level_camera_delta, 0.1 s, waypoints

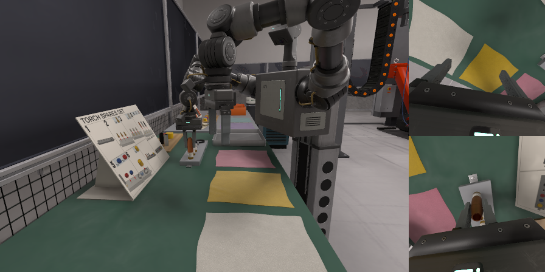R -71 262 956, 0 100 -1, -99 0 10, 25. L 35 133 584, 0 100 0, -22 0 98, 110. Base. Camera 349, -1 23 97, 100 3 0

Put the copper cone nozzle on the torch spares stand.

R500507500500500500475 L500500500 B500500501
